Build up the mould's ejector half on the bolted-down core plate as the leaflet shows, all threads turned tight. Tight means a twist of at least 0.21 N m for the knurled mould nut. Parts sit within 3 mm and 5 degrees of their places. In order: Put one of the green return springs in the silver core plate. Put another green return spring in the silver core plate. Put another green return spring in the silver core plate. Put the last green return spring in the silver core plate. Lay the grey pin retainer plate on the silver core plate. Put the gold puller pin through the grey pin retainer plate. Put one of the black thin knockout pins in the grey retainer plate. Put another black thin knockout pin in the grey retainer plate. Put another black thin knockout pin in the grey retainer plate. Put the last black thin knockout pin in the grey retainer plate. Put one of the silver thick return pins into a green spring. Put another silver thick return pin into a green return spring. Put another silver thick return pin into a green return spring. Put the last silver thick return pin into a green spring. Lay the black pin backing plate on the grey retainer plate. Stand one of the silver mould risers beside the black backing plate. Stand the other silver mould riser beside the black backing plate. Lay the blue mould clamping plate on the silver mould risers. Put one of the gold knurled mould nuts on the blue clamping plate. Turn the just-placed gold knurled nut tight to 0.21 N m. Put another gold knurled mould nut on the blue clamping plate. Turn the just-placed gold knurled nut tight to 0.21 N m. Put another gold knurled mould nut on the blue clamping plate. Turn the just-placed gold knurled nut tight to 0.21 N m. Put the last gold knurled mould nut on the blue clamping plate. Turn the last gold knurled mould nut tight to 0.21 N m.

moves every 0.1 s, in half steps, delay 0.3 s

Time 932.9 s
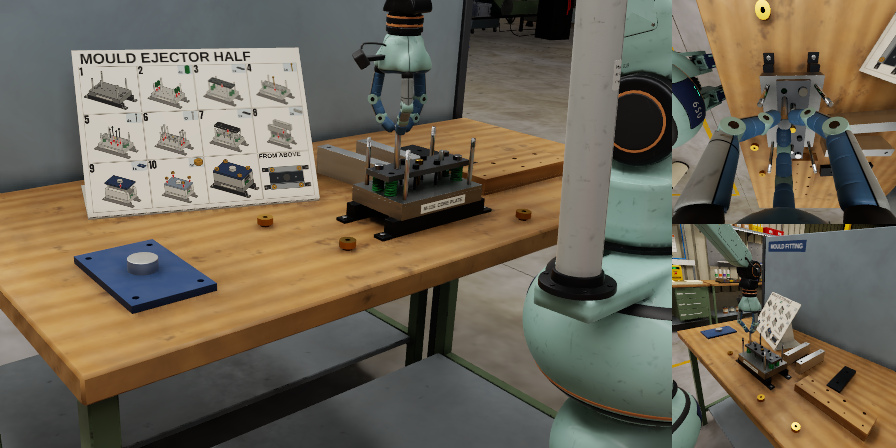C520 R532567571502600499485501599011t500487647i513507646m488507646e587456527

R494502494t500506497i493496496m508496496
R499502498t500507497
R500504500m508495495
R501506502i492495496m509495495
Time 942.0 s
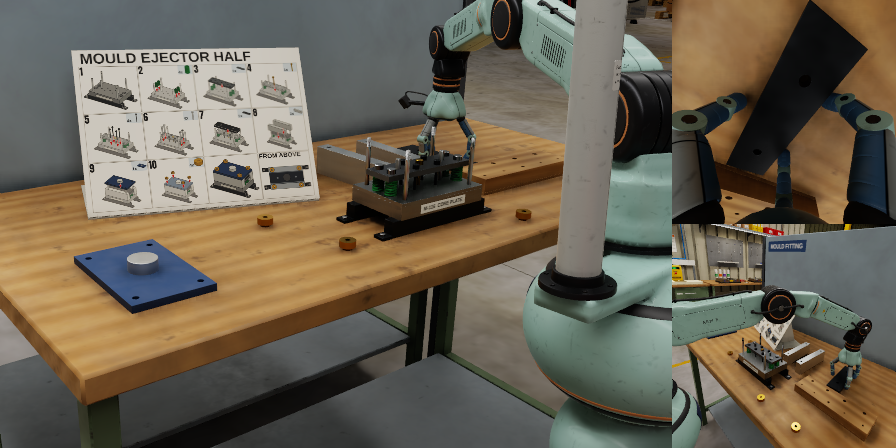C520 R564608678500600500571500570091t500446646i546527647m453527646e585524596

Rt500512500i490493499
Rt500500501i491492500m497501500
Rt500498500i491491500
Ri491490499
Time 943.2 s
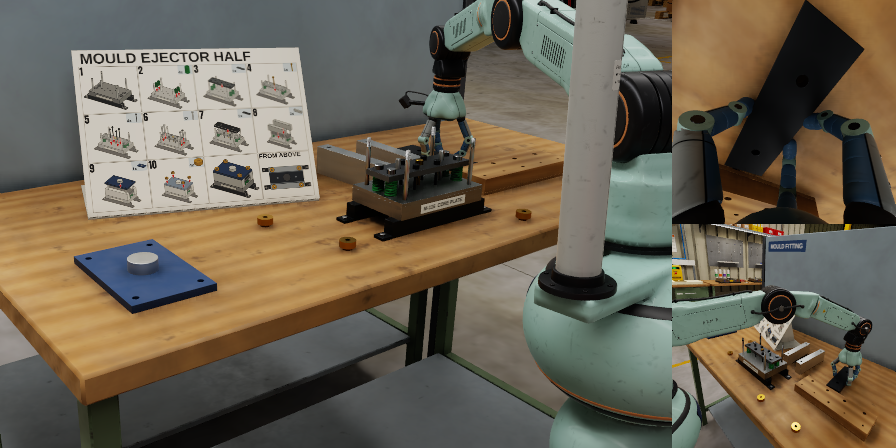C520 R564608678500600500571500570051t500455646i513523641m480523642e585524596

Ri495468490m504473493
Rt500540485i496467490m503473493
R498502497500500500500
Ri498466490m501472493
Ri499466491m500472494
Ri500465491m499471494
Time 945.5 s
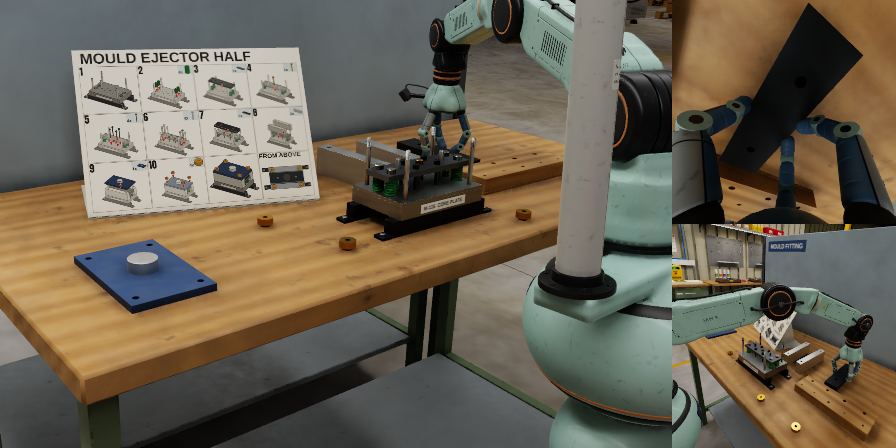C520 R564604678500600501571499570049t500452647i509520641m479518644e585521595

Ri507467494
hold
hold
hold
hold
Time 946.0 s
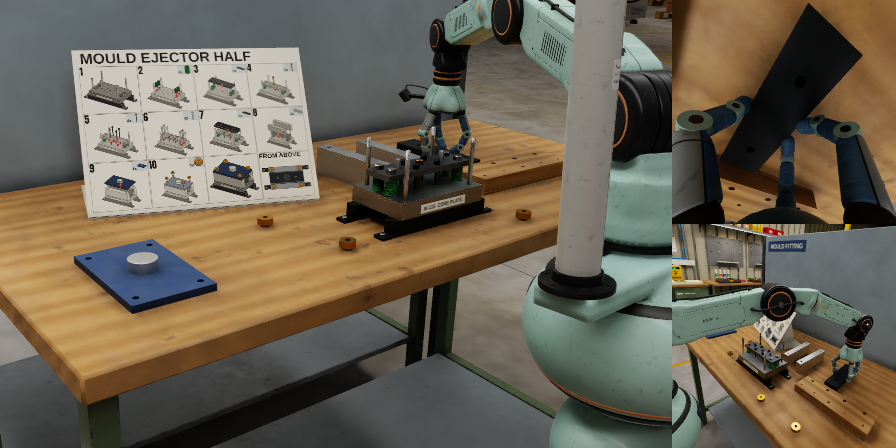C520 R564605678500600501571500570049t500452647i509520642m479518644e585522596

R502490496
hold
R501492497
hold
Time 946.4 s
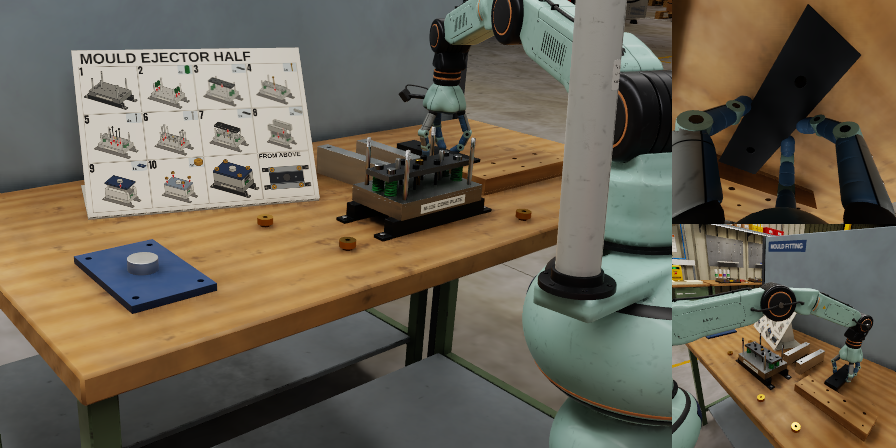C520 R564605678500600501571500570049t500452647i509520642m479518644e585522596

hold
R501486497
R501480497498496501500
R501476497498494501500
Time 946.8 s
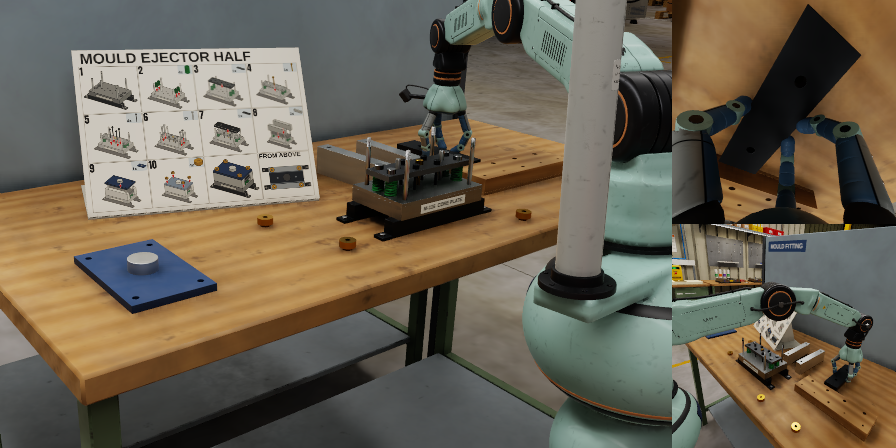C520 R564605678500600501571500570049t500452647i509520642m479518644e585521595

R501472497498492501500
R500464496500490500500
R499458494500488500500
R500452491498486501500
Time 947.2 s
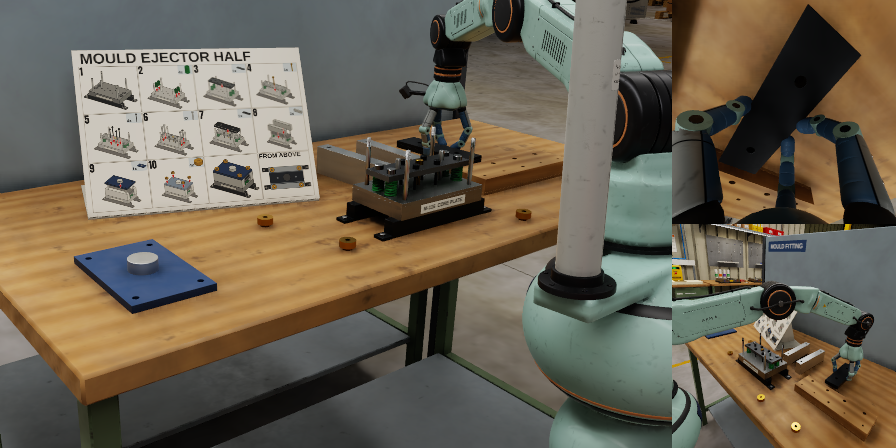C520 R564602678500600500569500572049t500452647i509520642m479518644e585521595

R500448491498484501500
R500442488498482501500
R497440483498480501500
R495434475500478500500
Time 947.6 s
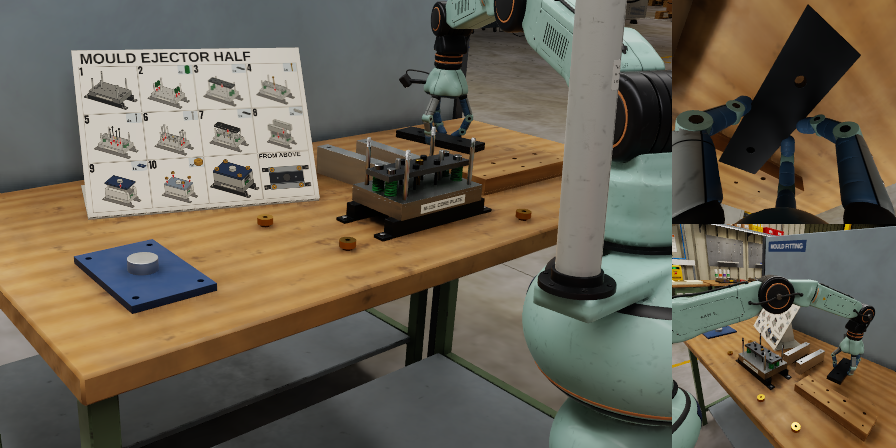C520 R564595677500600500561500579049t500452647i509520642m479518644e585516594

R492430470500476500500
R491428459498474501500
R488432450498472501500
R484436440498470501500
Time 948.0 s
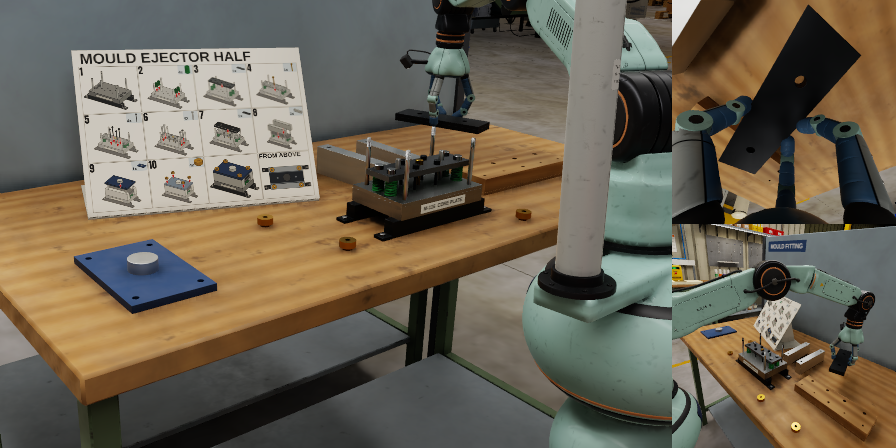C520 R563583673500600501548500588049t500452647i509520642m479518644e586507590

R480440428497468499500
R478448416497464499500
R475458406497462499500
R472468398497462499500
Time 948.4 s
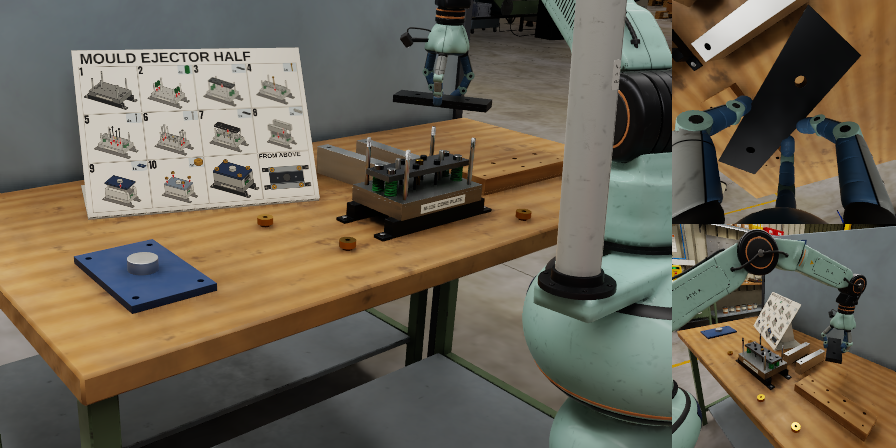C520 R560570661499600501527500596049t500452647i509520642m479518644e585492581

R471476397498462501500
R472484398498462501500
R473490403497464499500
R474492409497466499500
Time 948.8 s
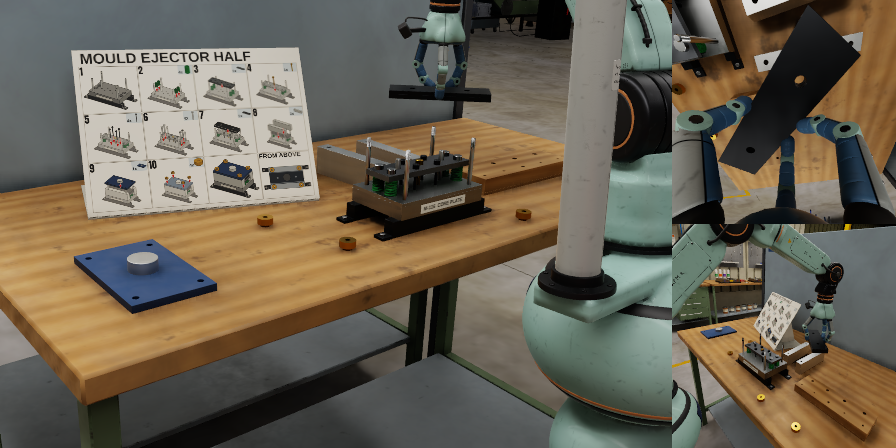C520 R554563641499600501499499600049t500452647i509520642m479518644e585475566

R477494414497468499500
R479494418497470499500
R480492424497472499500
R481492430497474499500
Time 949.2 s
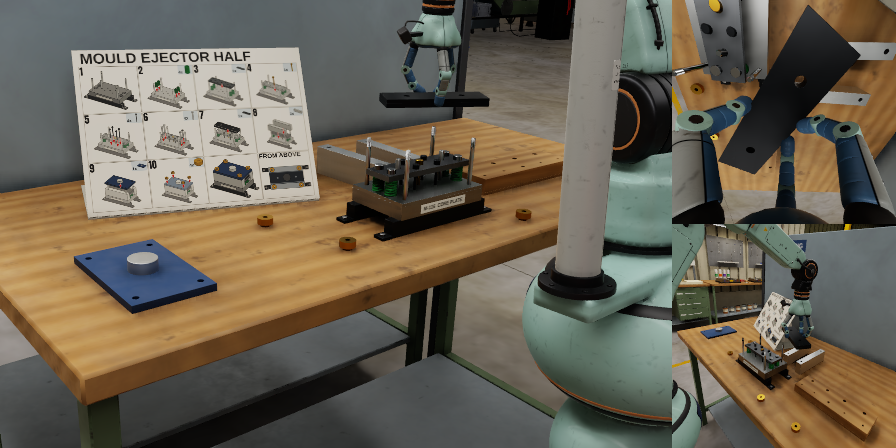C520 R549563620499600501471499596049t500452647i509520642m479518644e585465551

R481492435497474499500
R483494438497476499500
R484496443497478499500
R485502444497480499500
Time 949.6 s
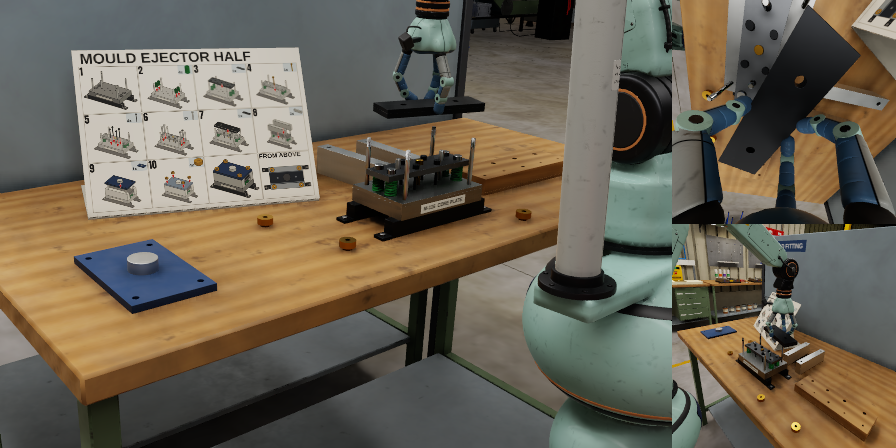C520 R544563603499600500452499588049t500452647i509520642m479518644e587460540

R488510450498480501500
R491520464498482501500
R495528480497488499500
R499530494
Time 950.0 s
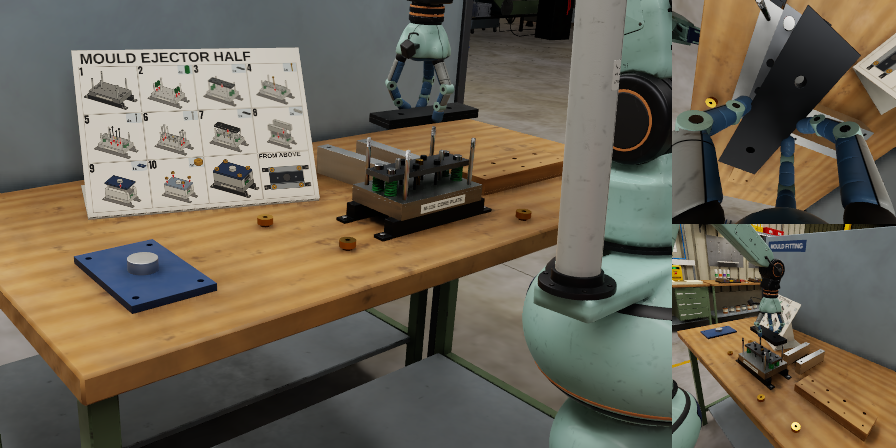C520 R541565591499600500438500578049t500452647i509520642m479518644e588457534

R500526500
R502520499
R502514499
R500508500
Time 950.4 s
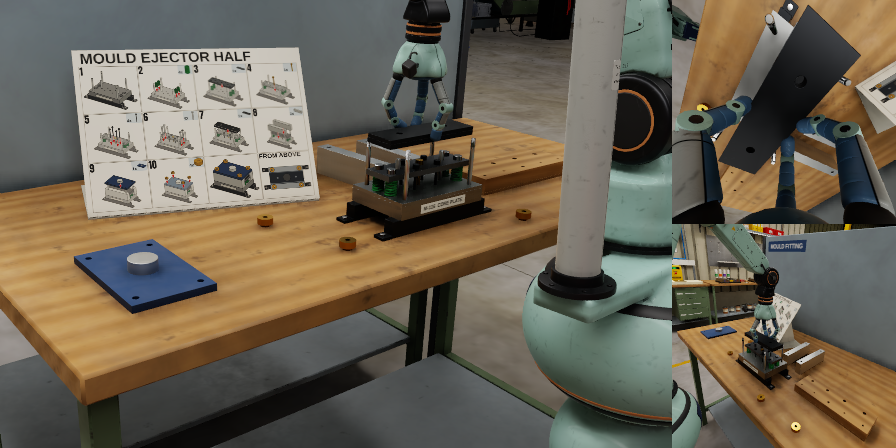C520 R540572587499600499432500574049t500452647i509520642m478518644e586458534

R500504500
hold
hold
R501492497
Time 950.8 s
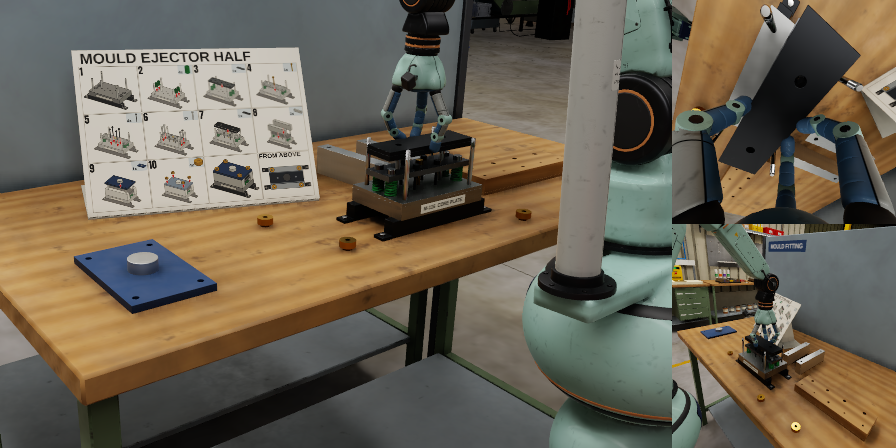C520 R540577587499600499432500574049t500452647i509520642m478518644e584459537

hold
hold
hold
hold
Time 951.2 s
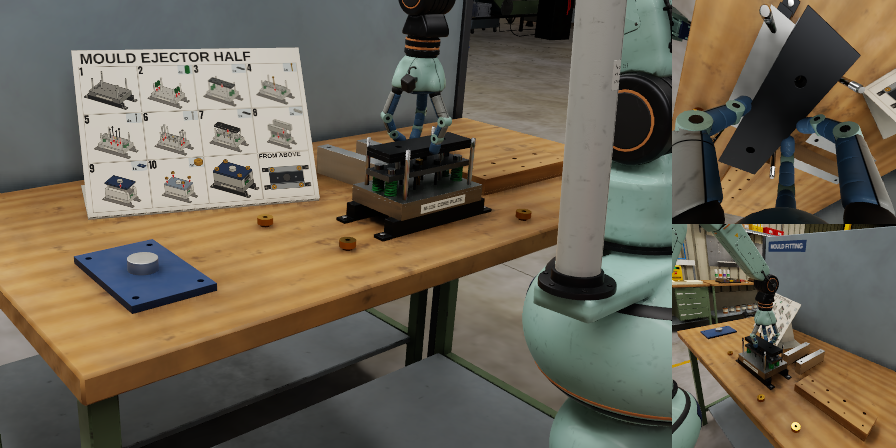C520 R540577587499600499432500574049t500452647i509520642m478518644e584459537

R502492499501500497500
R501492502
R501492502
Ri507467494m501473493
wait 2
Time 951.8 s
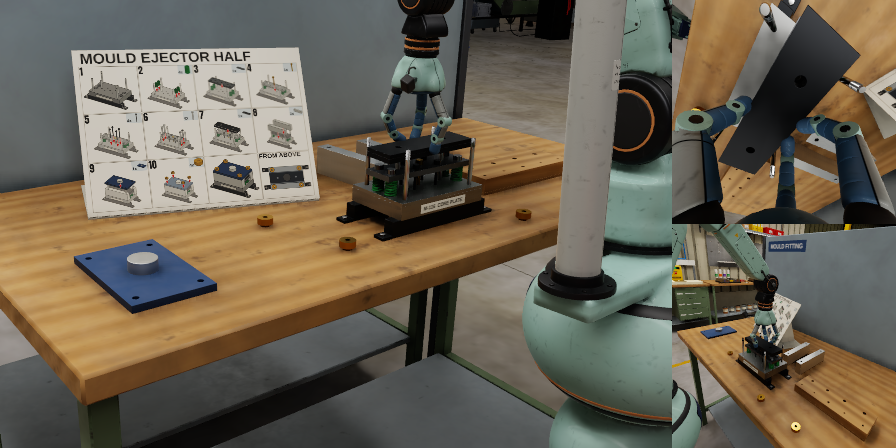C520 R540577587499600499432500574049t500452647i509520642m478518644e584459537

R502494499497498499500
R502496499496498500500
R501500502
R500502500
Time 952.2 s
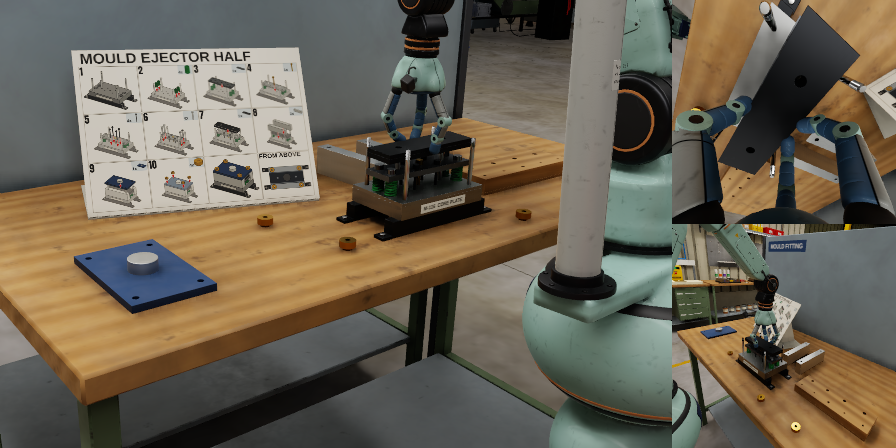C520 R540577587499600499432500574049t500452647i510520643m478518644e584460537

R500502500
R502502499
R500500500
hold
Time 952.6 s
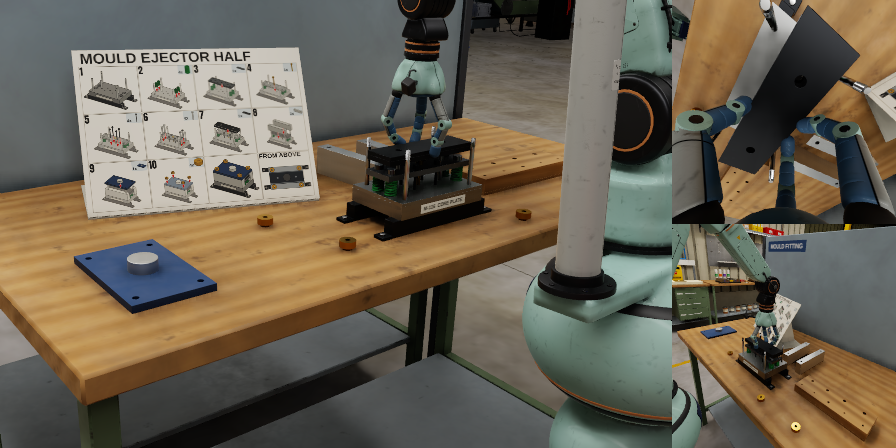C520 R540579587499600497432501573049t500452647i510520643m478518644e583460538

hold
hold
hold
R500496500
R500500500500500500500
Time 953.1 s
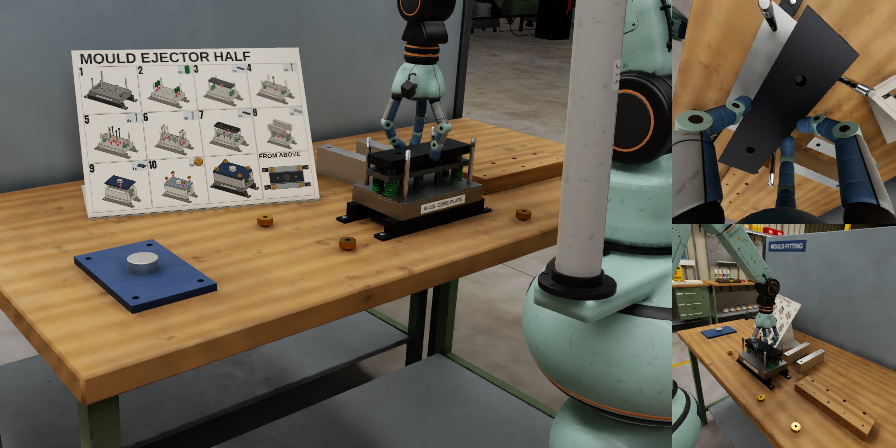C520 R540580587499600498432501573049t500452647i510520643m479518644e583461539

R502502499
R502504499
R499502498
R499498498
R502496499500500500500
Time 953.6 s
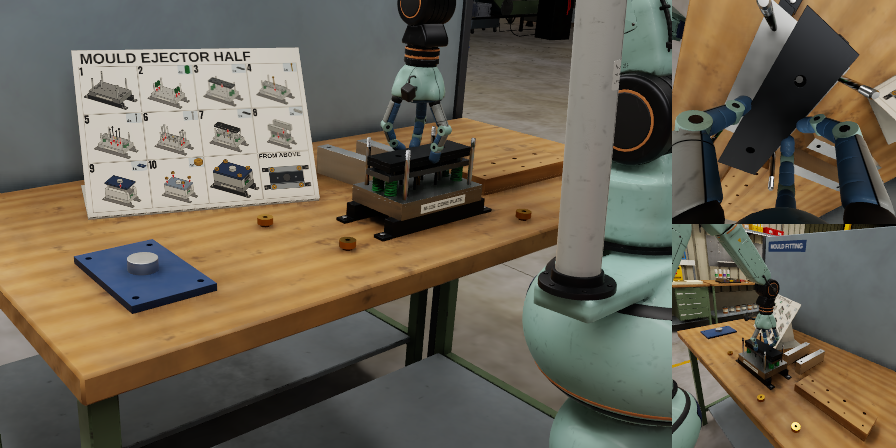C520 R540582587499600498432501573049t500452647i510520643m479518644e582461539

R502494499
hold
hold
hold
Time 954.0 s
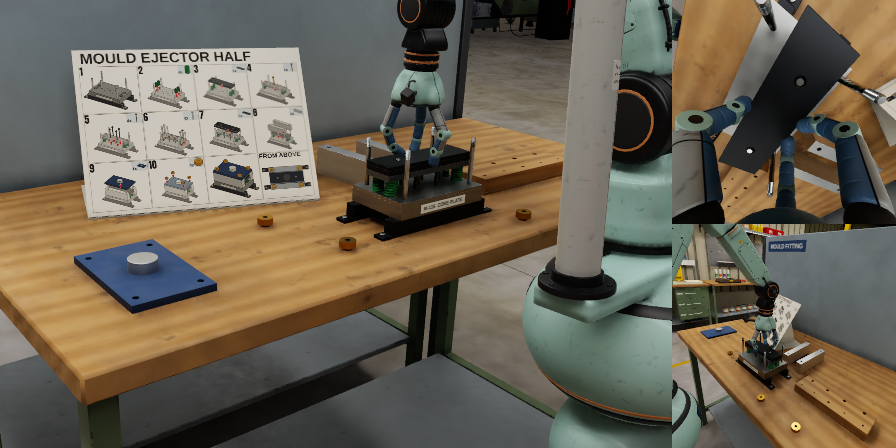C520 R540583587498600498432500573049t500452647i510520643m479518644e582461540

R500500500500500500500t500523495i501485497m504489497
Rt500499500i499500500m501500500
Rt500498500i502501500m498501500
Rt500496500i504502500m495502500
Rt500491500i518507502m482507501
Rt500476499i544514502m467514501
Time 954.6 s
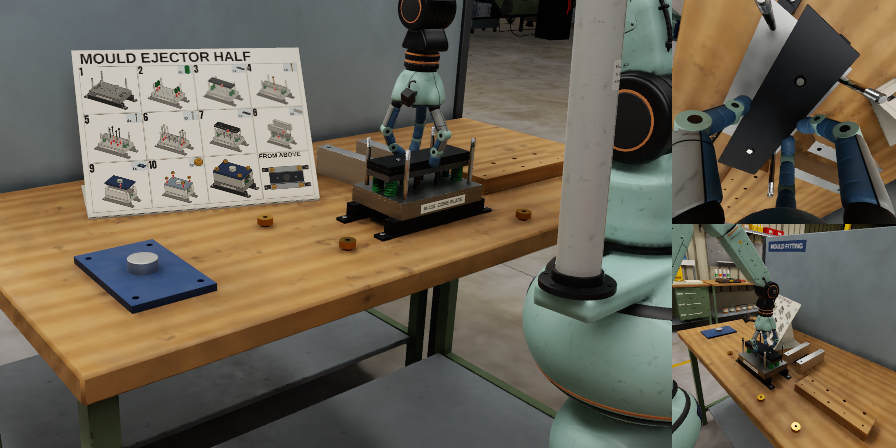C520 R540583587498600498432500573051t500450647i509521643m479519644e582461540

Rt500481500i545514502m469513502
Rt500492500i530507501m481507501
Rt500505500i511501500
Rt500508500i502498501
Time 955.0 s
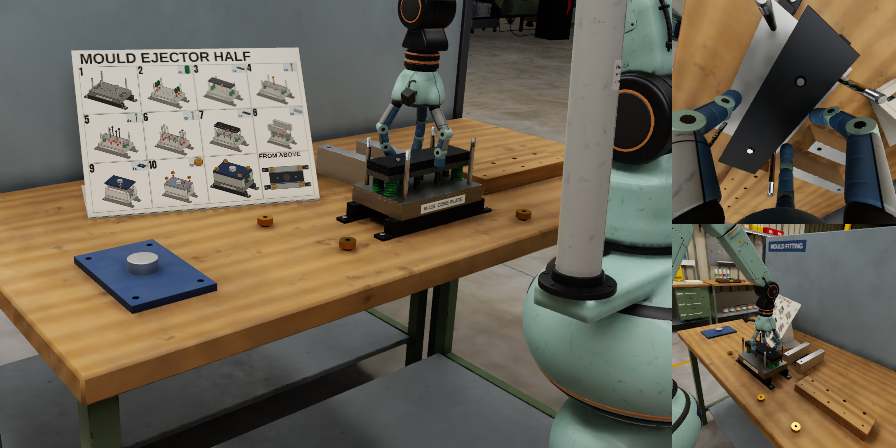C520 R540583587498600498432500573093t500434647i536530646m457528646e582461540

Rt500505500i500498501
hold
R500490500i500499500
R500474500
R502462499
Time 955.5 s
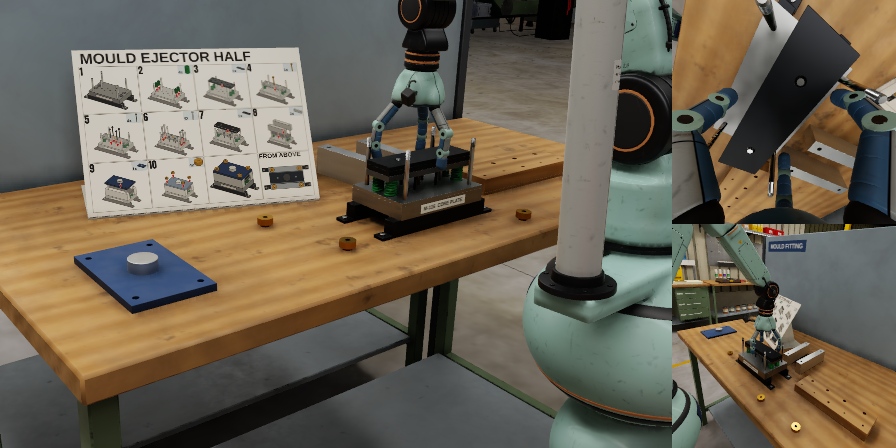C520 R540583587498600498432500573113t500436647i556533647m445532647e582461540

R502458499
R500468500
hold
R498498501
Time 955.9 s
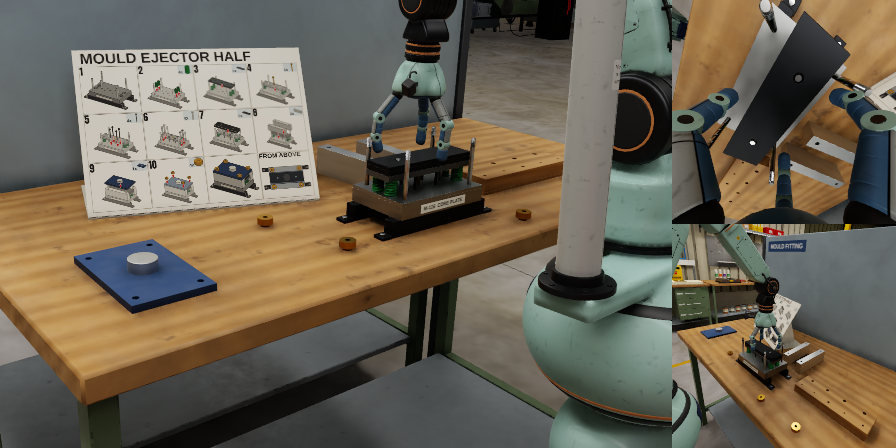C520 R540578587498600498432500573112t500436647i555532647m445532647e584460538

hold
hold
hold
R501486513500516500500t500506500i496497500m505497500
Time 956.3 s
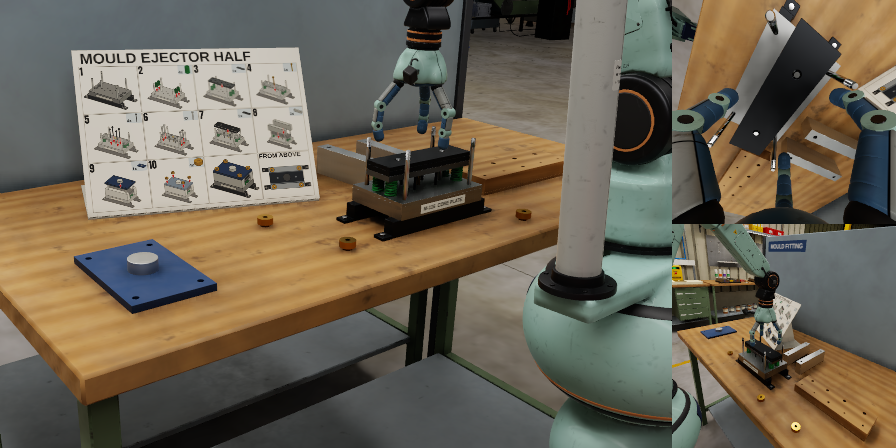C520 R540574587498600498432500573112t500436647i555532647m445532647e585459536

R499474531500532500500t500512500i490494500m510494500
R500480548500540500500m510494500
R499494558502542499500t500507500i490495500m510494500
R500506564501544497500t500504500i490494500m510494500
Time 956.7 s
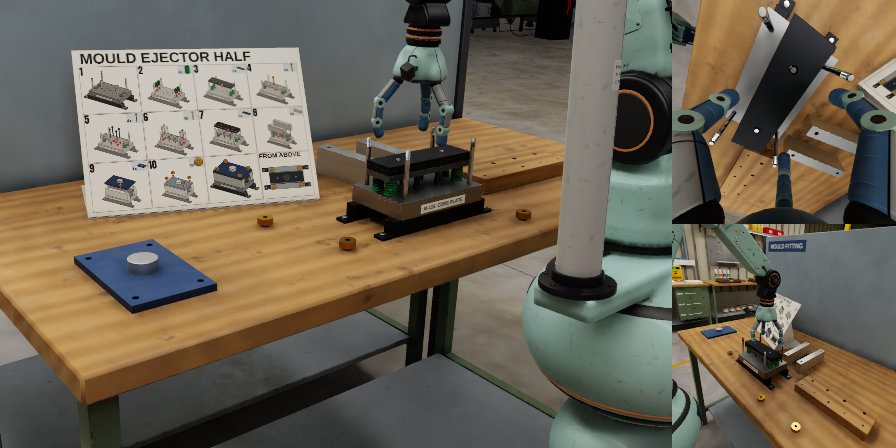C520 R540572589498600498438500579107t500439647i554531647m447531647e585459536

R499512567499548498500t500504500i491495500m504497500
R499516579502556499500t500505500i496498500m504497500
R498520593502566499500i497499500m503498500
R497522600502572499500t500505500
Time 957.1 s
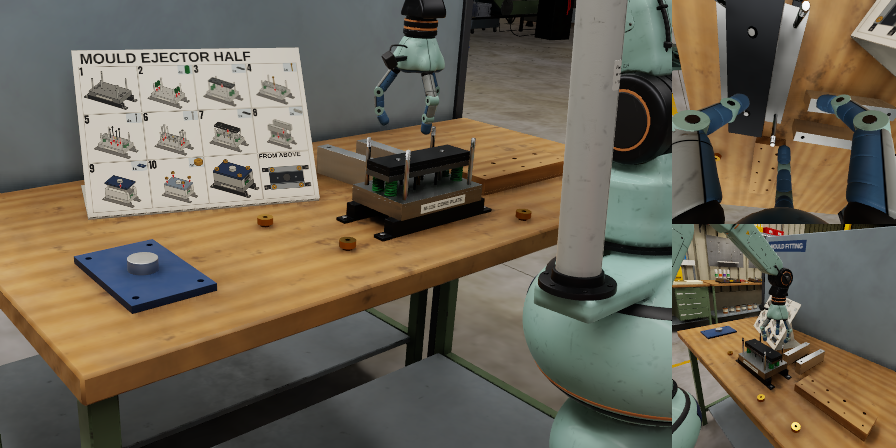C520 R540571602499600498467501594081t500449647i541524647m459524647e583462542

R498522602502572499500t500505500
R499522592502566499500t500506499i492495498m508496498
R499518576502556499500t500501500i499499500m501500500
R500516564502548499500t500501500i501500500m499501500
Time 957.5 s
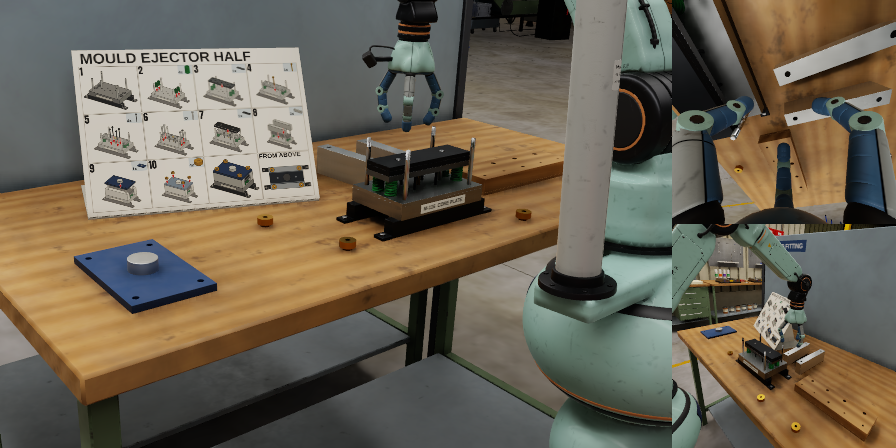C520 R539576623500600499518501598073t500454647i538522647m462522647e578470556

R498518557502540499500t500499501
R497522552502538499500
R499526547502538499500
R500534532503530501500t500500499
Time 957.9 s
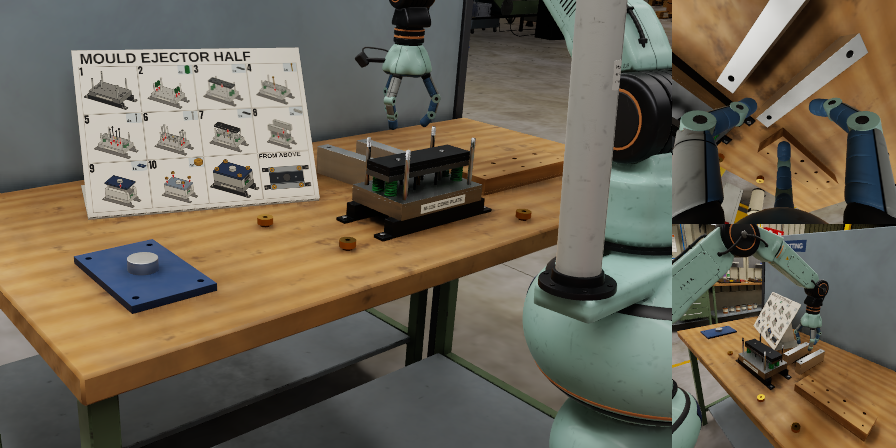C520 R539580639500600498556501583068t500457647i536521647m464521646e575482568

R500538516503520501500
R501524506500512500500
R499508503
hold
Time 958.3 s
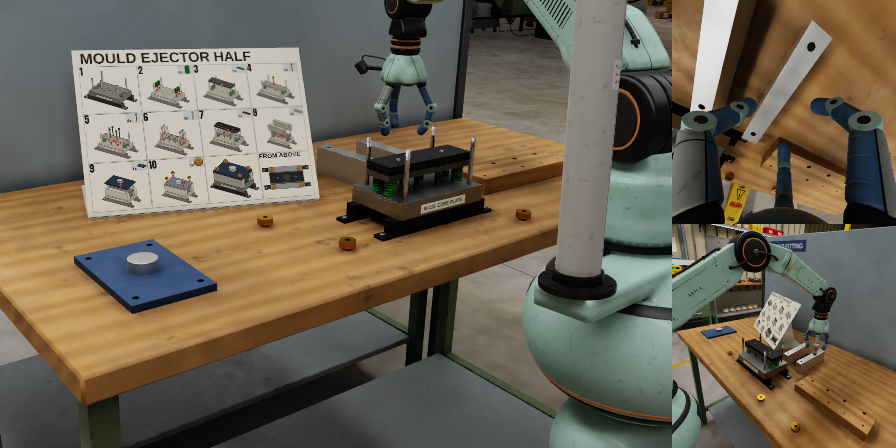C520 R538586648501600499575500566069t500457647i537521647m463521646e574491576

hold
hold
R499518498
R497538499
R496542500
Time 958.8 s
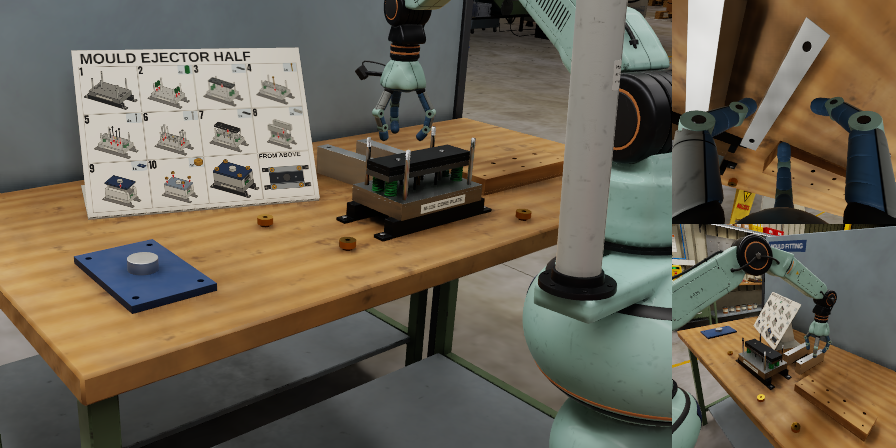C520 R538588648501600499577500564069t500457646i537521647m463521646e573493577

R498534501
R500522500
hold
hold
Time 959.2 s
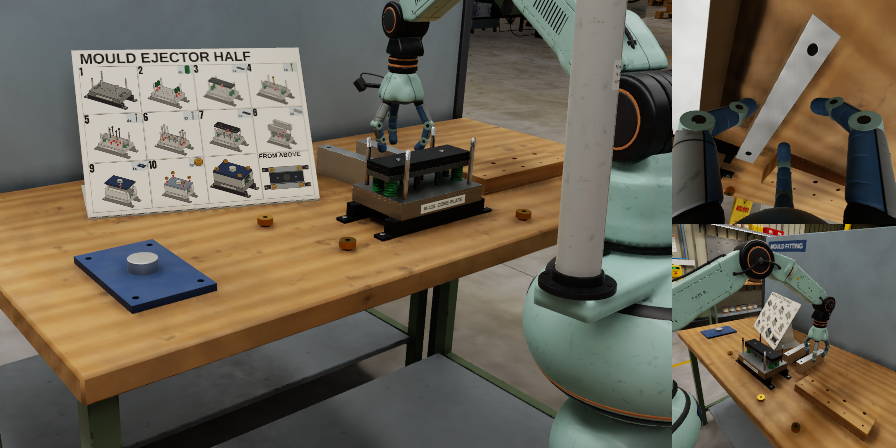C520 R538595648501600499577500564069t500457646i537521647m463521646e572495579

hold
R500500500t500504500i496498500m504498500
hold
Rt500504500i496498500m504498500
Rt500504500i496497500m504497500
Rt500504500i496497500m504497500
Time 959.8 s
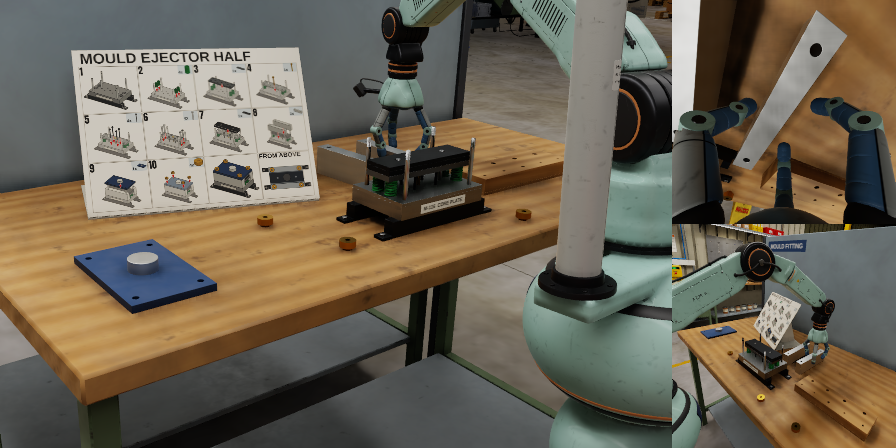C520 R538597648501600499577500564068t500457646i536521647m463521646e572497579

Rt500504500i496497500m504497500
Rt500499500i496498500m504498500
Ri496498500m504498500
Ri496498500m504498500
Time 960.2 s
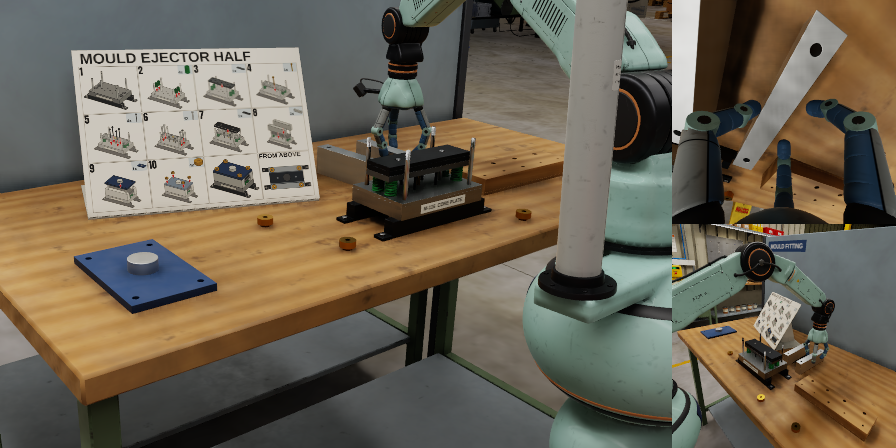C520 R538597648501600499577500564057t500463646i531518647m468518646e572497579

Ri496498500m504498500
Ri496498500m504498500
Ri496498500m504498500
Ri496498500m504498500
